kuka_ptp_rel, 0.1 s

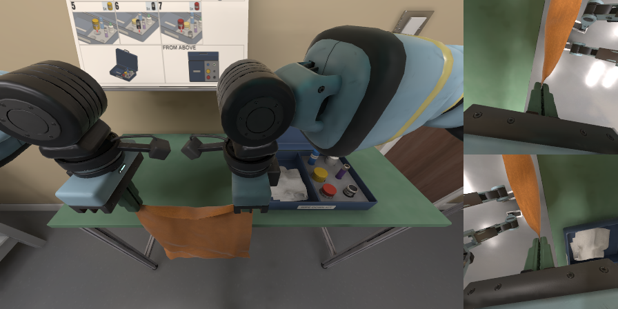R joints 139 18 -89 116 109 -91 7, 369 -29 175, -1 -4 -100, 100 1 -1, 2. L joints 142 50 -93 131 109 -93 -9, 370 195 173, -1 4 -100, -100 0 1, 2. Torso joints 342. Base. Head 0 44. Camera 218 0 456, 72 0 -69, 0 -100 0

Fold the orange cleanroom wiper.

R: PTP_REL {A1 -2.02, A2 0.34, A3 -1.31, A4 -1.05, A5 -2.60, A6 1.18, A7 -1.51}
R: GRIP(3.0)
L: PTP_REL {A1 -2.36, A2 -0.09, A3 -1.02, A4 -1.50, A5 -2.88, A6 1.31, A7 -1.56}
L: GRIP(3.0)
